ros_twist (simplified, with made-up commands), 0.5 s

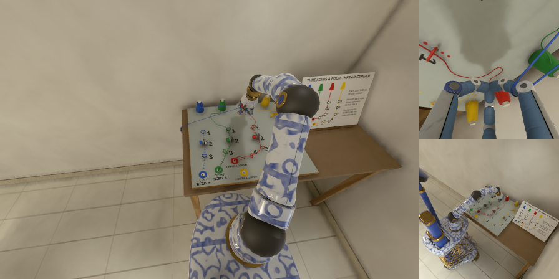R 696 -151 855, 38 -5 -92, 89 30 35, 0, tips 0 -6 135, 7 4 136, -5 4 136. Base. Head -6 51. Camera 15 142 1455, 62 -7 -78, -11 -99 0

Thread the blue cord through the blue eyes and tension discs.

twist: {linear: {x: 0.003, y: -0.041, z: -0.004}, angular: {x: -0.02, y: 0.01, z: 0.00}}
gripper: {position: 0.000}
thumb: {thumb_x: 0.000, thumb_y: 0.000, thumb_z: 0.000}
index: {index_x: 0.000, index_y: 0.000, index_z: 0.000}
middle: {middle_x: 0.000, middle_y: 0.000, middle_z: 0.000}
cmd_vel: {linear: {x: 0.000, y: 0.000}, angular: {z: 0.000}}
head: {pan: 0.00, tilt: 0.00}
